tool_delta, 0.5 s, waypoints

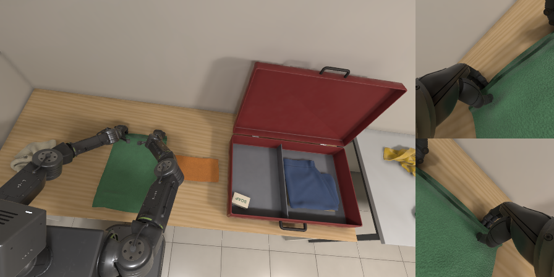R -159 1171 564, 0 100 0, 6 0 100, 18, tips 13 26 103, 17 56 104, 4 58 104, -11 58 102, -23 60 92. L -344 1171 579, 0 100 0, -7 0 -100, 18, tips 13 -27 104, 17 -55 105, 3 -58 105, -11 -59 102, -23 -60 92. Base. Camera 1965, 11 89 45, 99 -12 0

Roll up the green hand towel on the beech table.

R499494501500500500482t503528488i500484496m500493499r500494500l500495500 L499507502500500500482t503471487i500517495m500510497r500507500l500507500 B500499500
